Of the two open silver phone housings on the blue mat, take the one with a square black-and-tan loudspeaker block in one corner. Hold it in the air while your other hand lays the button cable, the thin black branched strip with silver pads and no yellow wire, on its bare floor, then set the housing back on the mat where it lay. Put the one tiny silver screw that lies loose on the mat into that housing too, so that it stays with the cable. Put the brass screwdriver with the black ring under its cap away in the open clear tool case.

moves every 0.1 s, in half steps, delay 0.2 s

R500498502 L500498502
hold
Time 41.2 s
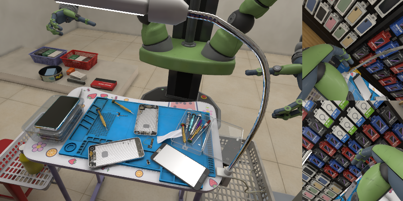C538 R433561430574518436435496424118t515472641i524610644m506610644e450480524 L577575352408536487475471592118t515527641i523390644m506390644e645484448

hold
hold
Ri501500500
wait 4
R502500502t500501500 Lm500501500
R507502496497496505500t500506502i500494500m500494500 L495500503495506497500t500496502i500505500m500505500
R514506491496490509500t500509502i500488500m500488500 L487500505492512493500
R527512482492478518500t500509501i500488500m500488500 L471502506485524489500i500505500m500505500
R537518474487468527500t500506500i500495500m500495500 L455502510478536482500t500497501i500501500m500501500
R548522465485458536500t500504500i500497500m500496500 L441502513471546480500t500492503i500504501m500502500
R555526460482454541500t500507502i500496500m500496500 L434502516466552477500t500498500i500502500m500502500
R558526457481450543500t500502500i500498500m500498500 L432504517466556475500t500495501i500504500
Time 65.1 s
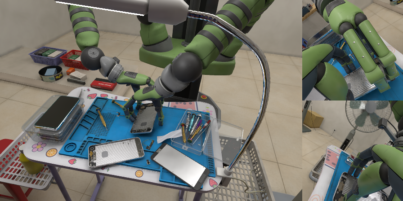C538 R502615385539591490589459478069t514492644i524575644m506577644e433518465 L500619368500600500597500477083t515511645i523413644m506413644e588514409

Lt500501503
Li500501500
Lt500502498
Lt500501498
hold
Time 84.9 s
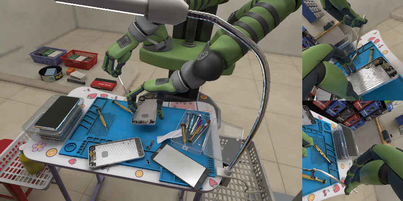C538 R476589399478591535413499450000t515533646i524547644m507546644e572533465 L501610370472596503595528488080t514510644i523416644m506414644e609516405

R579506518491550496500 L505498503501494514500
R566512512493542495500e516542501 L503498503500496510500t501496501
R551520508495532497500
R531524502497522497500
R516522499
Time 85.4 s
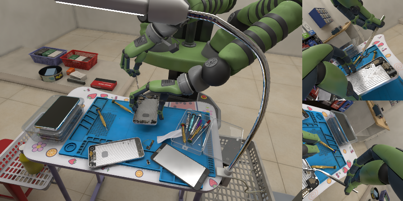C538 R491591401492594534402500478000t515533646i524547644m507546644e576541467 L501610370463593502593537491080t514510644i523416644m506414644e617521402

R505516497
hold
hold
R498502502
hold
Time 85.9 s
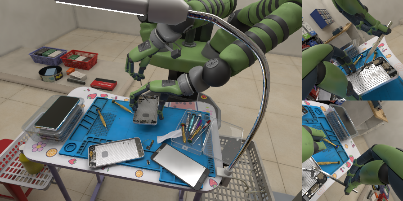C538 R493594401494594534401500483000t515533646i524547644m507546644e576544466 L501610370463593502592537492081t514510644i523416644m506414644e618521402

R498500502
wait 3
R497498503 L497498503
hold
hold
R498502500
R498506498
R499512496
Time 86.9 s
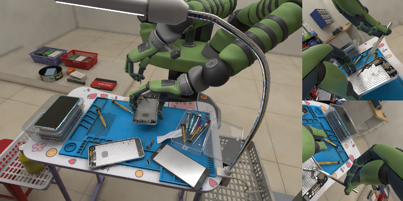C538 R493595401494594534401500483000t515533646i524547644m507546644e576544466 L501610371463593502592537492081t514510644i523416644m506414644e618521402

R499516496
R499518496
R500516498
R500514500
R500512502
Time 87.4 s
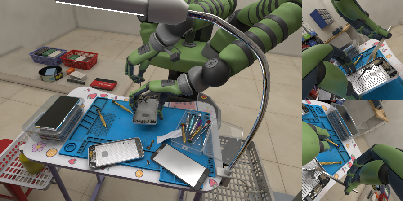C538 R493597400495594534401500483000t515533646i524547644m507546644e576545465 L501610371463593502592537492081t514510644i523416644m506414644e618521402

R498510502
R498508502 Lt501496501
hold
hold
hold
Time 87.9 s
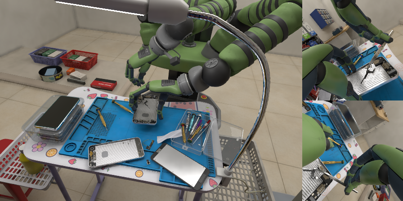C538 R493600400494594534401500483000t515533646i524547644m507546644e576546465 L501610371463593502592537492081t515511644i523416644m506414644e618521402

hold
Rt501507500i499497499m499497499
Rt501506500i499498499
Rt501505500m499498499
hold
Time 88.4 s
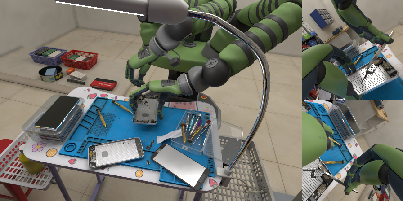C538 R493600400494594534401500483000t515533646i524547644m507546644e576546465 L501610371463593502592537492081t515511644i523416644m506414644e618521402

Rt500504500i500498499
Rm500498499
hold
Rt500504499
Ri499499499
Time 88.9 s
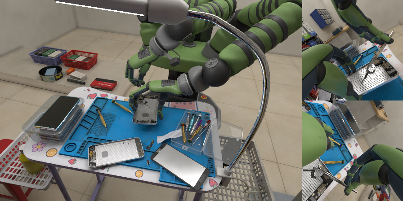C538 R493600400494594534401500483000t515532646i524547644m506546644e576546465 L501610371463593502592537492081t515511644i523416644m506414644e618521402

hold
hold
R498496502t500503500
R498490502
R498484502
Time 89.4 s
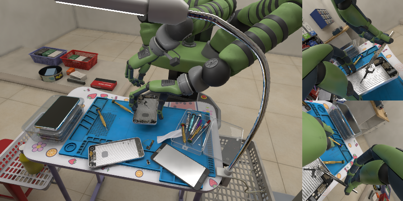C538 R493600400494594534401500483000t515532646i524548644m506547644e576546465 L501610371463593502592537492081t515511644i523416644m506414644e618521402

R500480502
R500480502
R500482502
hold
R498492500
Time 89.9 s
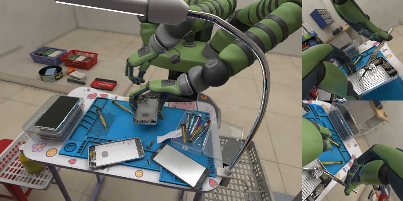C538 R493597400494594534401500483001t515532646i524548644m506546644e576544465 L501610371463593502592537492081t515511644i523416644m506414644e618521402

hold
hold
R498498502
hold
hold
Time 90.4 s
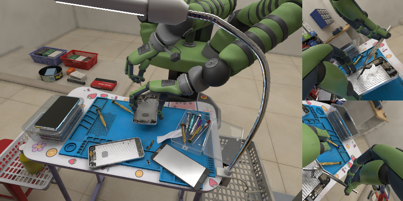C538 R493596400494594534401500483001t515532646i524548644m506546644e576544465 L501610371463593502592537492081t515511644i523416644m506414644e618521402

R498502502
R498508502
R498514502
R498518502e503520497
R498518502e503520497
R498514502e501516496
R498508502e499508496
Re500502500 Lt499496501m500503499
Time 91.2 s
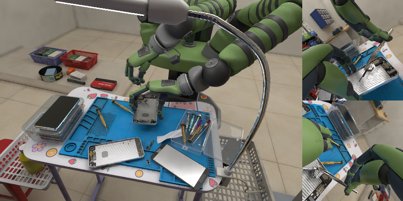C538 R493599400494594534401500483001t515532646i524548644m506546644e576546465 L501610371463593502592537492081t515511644i523416644m506414644e618521402

hold
hold
hold
Rt499503500
hold
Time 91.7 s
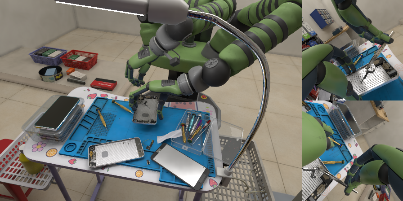C538 R493600400494594534401500483001t515532646i524548644m506546644e576547465 L501610371463593502592537492081t514511644i523416644m506414644e618521402

hold
Rt500503500 Lt501496501
hold
hold
R498496502
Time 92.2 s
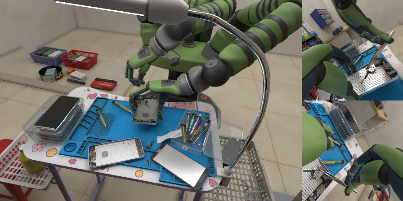C538 R493600400494594534401500483001t515531646i524548644m506546644e576547465 L501610371463593502592537492081t514511644i523416644m506414644e618521402

R499492504
R497488505m500499499
R495484507t500502500
R495482507
R495484507
hold
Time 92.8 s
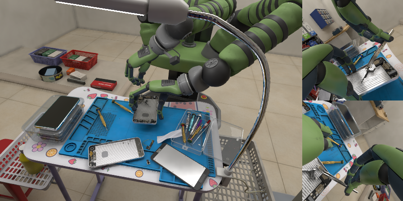C538 R493598400495594534401500483001t515531646i524548644m506547644e576545465 L501610371463593502592537492081t514511643i523416644m506414644e618521402

hold
hold
hold
R500504500
R503510497
R503514495
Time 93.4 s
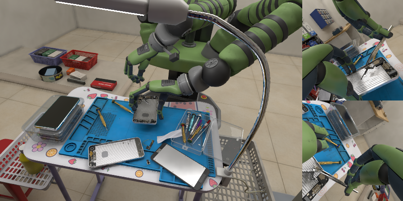C538 R492597401494594534401500483001t515531646i524548644m506547644e576545465 L501610371463593502592537492081t514511643i523416644m506414644e618521402

R502516498
R500512500
R498508502
R497504505
R493502508
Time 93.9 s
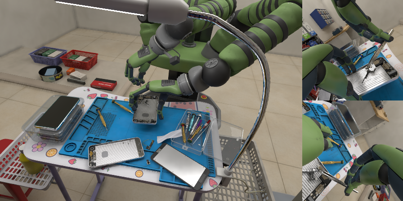C538 R493599400494594534401500483001t515531646i524548644m506547644e576546465 L501610371463593502592537492081t514511643i523416644m506414644e618521402

R492500510
R492498512
R492496512
R494496511
hold
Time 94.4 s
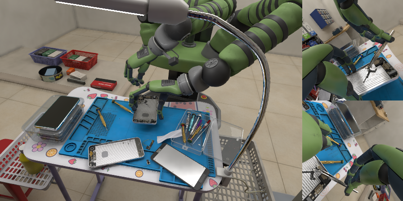C538 R492600401495594534401500483001t515531646i524548644m506547644e576546465 L501610371463593502592537492081t514511643i523416644m506414644e618521402

hold
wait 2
R497498505
R495498507
R494496509
R492496510
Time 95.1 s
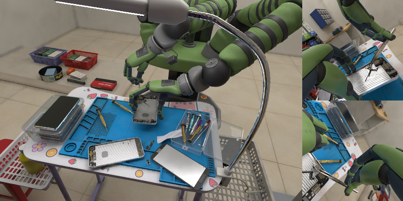C538 R491600402494594534401500483001t515531646i524548644m506547644e576545466 L501610371463593502592537492081t514511643i523416644m506414644e618521402

R492494510
hold
R495496507
Lt502496501
hold
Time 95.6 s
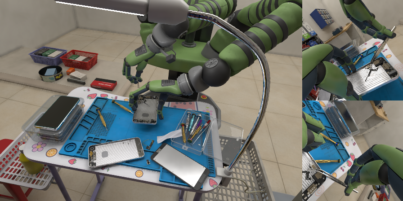C538 R490599403495594534401500483001t515531646i524548644m506547644e577545466 L501610371463593502592537492081t514511643i523416644m506414644e618521402

R498498502
hold
hold
R498496502t501504500
R497492505m500498500 Lt499495502
R495484505
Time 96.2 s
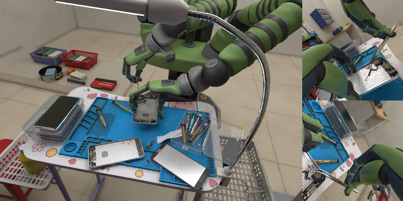C538 R490599404494594534401500483001t515531646i524548644m506547644e577544466 L501610371463593502592537492082t516512643i523416644m506414644e618521402

R495478507m500498499
R495474507
R497476507e500496502
R497482505
hold
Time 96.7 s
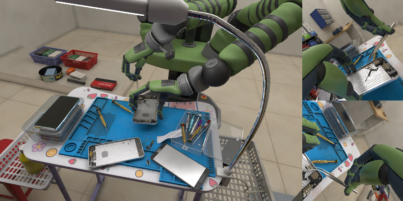C538 R490596404495594534401500483001t515531646i524548644m506546644e576543467 L501610371463593502592537492081t515511644i523416644m506414644e618521402

hold
hold
R498498502
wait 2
R491494504
R481492506
R464490506498496500500
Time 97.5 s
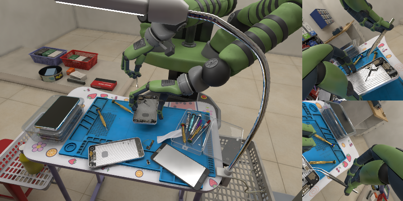C538 R489594405494594534401500483001t515531646i524548644m506546644e576543467 L501610371463593502592537492081t515511644i523416644m506414644e618521402

R449490503498488500500
R437496491496478501500 L498500502499500496500
R428504481494468499500 L497502503500500490500
R424514469492460500500e469462480 L495506503498500482500
R423520463492454500500e462456477 L492508502498500474500
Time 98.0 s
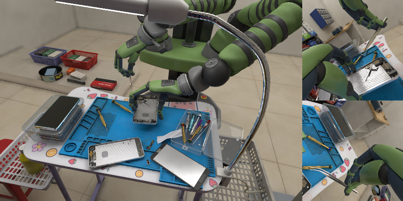C538 R480593404492594532403500475001t515531646i524548644m506546644e573538465 L501611371464593502593536492081t515511644i523416644m506414644e617521402

R421522457492452500500 L490510502497500468500
R421524457492450500500 L490512502498500464500
R425524457490452500500 L488512503498500462500
R428526460490454500500 L490514502496500462500
R441528465492460500500 L490514502497500466500t499497501m500503500
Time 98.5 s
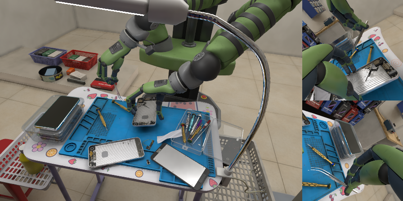C538 R466598395484596525415499447001t515531646i524548644m506546644e565528460 L500614371482598502598518491081t515511644i523416644m506414644e602512408

R455534471494468499500 L492516502496500472500
R475540481 L494518501
R492546490496488501500 L498520500498500490500
R503546495 L500516500
R507546496e499518486 L500512500
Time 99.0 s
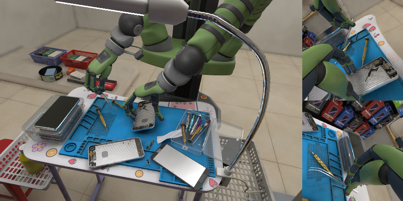C538 R457604390480596518427497432001t515531646i524548644m506546644e553517457 L500617371499600500600501491081t514511644i523416644m506414644e588509412

R508536498
R506528499 Lt501496501
L500502502
R502508502
hold
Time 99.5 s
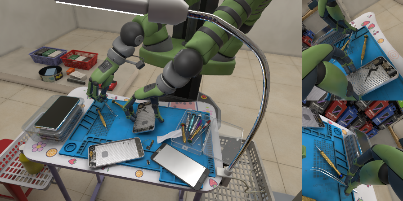C538 R459611389479596517428496431001t515531646i524548644m506546644e553520455 L500618370499600500600501491081t514511644i523417644m506415644e588510412

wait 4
L500500502t501497501i500502500m500502500
Rt499504500 Lt500499500i500501500m500501500
Lt500501502i500499500m500499500
Lt500499502m500498500
Lt500502499i500497500m500497500
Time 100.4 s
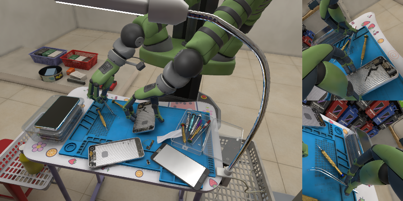C538 R459612389480596517428496431001t515531646i524548644m506546644e553520455 L500618370499600500600501491081t515511644i523416644m506415644e588510412

Lt500504498i500496500m500497500
Lt499509498i500491500m500493500
Lt500510499i500482500m500487500
Li500486500
Lt501502499i500493500
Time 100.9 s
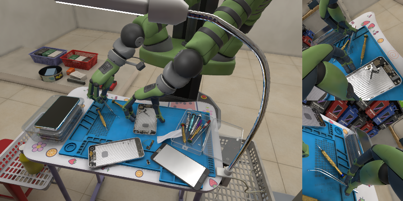C538 R459612389480596517428496431001t515531646i524548644m506547644e553520455 L500619370500600500600500491089t514515644i523412644m506411644e588510412

Lt501498500
hold
Li500501500
Lt500500499
hold
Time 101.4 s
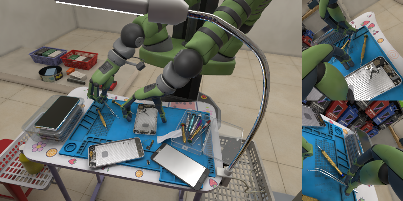C538 R459612389480596517428496431001t515531646i524548644m506547644e553520455 L500619370500600500600500491105t515519644i523399644m506399644e588510412

hold
hold
L500492502
L500482502
L504466501
L510452500
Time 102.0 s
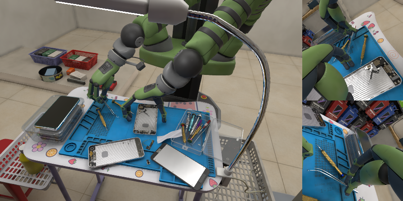C538 R459612389480596517428496431001t515531646i524548644m506547644e553520455 L500618370500600500600500491105t515519643i523399644m506399644e588509412

L522440495
L529436494
L531444493
L527456494
L520472496
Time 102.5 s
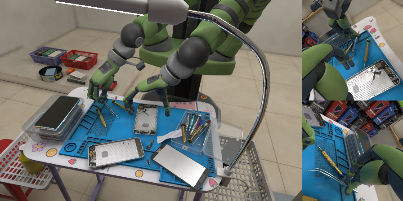C538 R459612389480596517428496431001t515531646i524548644m506547644e553520455 L503608370499600500600501491105t515519643i523399644m506399644e592504415

hold
hold
hold
hold
hold
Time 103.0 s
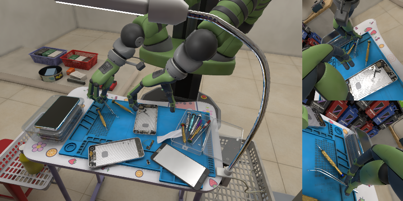C538 R459612389480596517428496431001t515531646i524548644m506547644e553520455 L506605369500600500600500491105t515519643i523399644m506399644e594502416

Rt501504500
hold
R500502502
R502504500
R502508500
R502508500
R502508502
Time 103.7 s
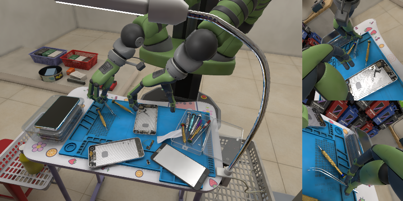C538 R459612389480596517428496431001t515531646i524548644m506546644e553520455 L506605369500600500600500491105t515519643i523399644m506399644e594502417

R502506502
hold
hold
hold
hold
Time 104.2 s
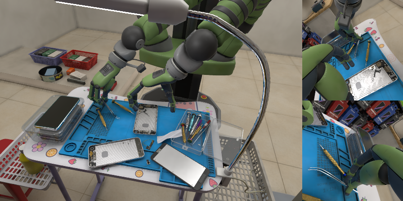C538 R459614389480596517428496431001t515531646i524548644m506547644e554521455 L506605369500600500600500491105t515519643i523399644m506399644e594502417

hold
hold
hold
hold
hold
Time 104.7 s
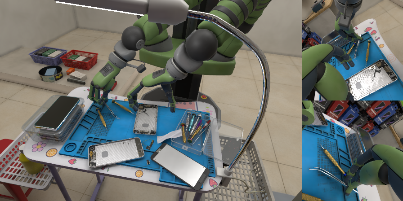C538 R459614389480596517428496431001t515531646i524548644m506547644e554521455 L506605369500600500600500491105t515519643i523399644m506399644e594502417

hold
Rt500505500m500497499
Rt500509499i499496498m500496498
hold
Ri499496499
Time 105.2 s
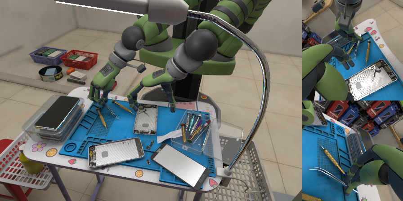C538 R459614389480596517428496431001t515532646i524548644m507546644e554521455 L506605369500600500600500491105t515519643i523399644m506399644e594502417

Rm499495498
hold
hold
R498494502
R498490502
